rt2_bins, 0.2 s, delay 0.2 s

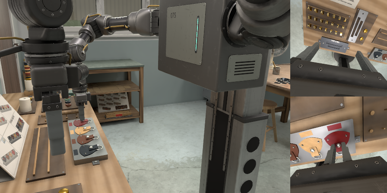R 410 -392 43, 0 0 -100, -4 -100 0, 18. L 535 249 272, 0 0 -100, 0 -100 0, 110. Base. Camera 539 655 450, -38 -88 -29, -92 39 1

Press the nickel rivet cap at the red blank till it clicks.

0 128 128 128 128 128 128 212 128 128 128 128 128 128 0 128 128 128
